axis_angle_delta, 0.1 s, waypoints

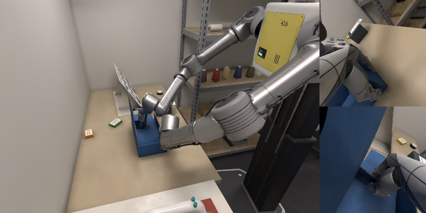R 703 -169 35, 15 12 -98, 15 -98 -9, 0, tips 18 45 133, 25 59 137, 7 58 134, -11 51 130. L 568 12 42, 16 -1 -99, 8 100 0, 90, tips 13 -15 133, 21 -75 135, 4 -165 110, -12 -87 133. Base. Camera 643 725 700, -6 -86 -51, -100 7 0

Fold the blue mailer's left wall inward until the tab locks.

right position: -0.1 0.2 -0.3; rotation: 0.41 0.82 0.40 1.3; thumb: 1.0 2.2 -1.0; index: -0.4 -1.7 -0.7; middle: -0.1 -0.7 -0.3; ring: 0.0 0.0 0.0
left position: 0.1 0.0 -0.5; rotation: -0.97 -0.21 0.15 0.2; gripper: 7.5; thumb: 0.0 -0.4 0.0; index: 0.0 0.1 0.0; middle: 0.0 0.1 0.1; ring: 0.0 0.0 0.1
base: 0.0 0.0 0.0
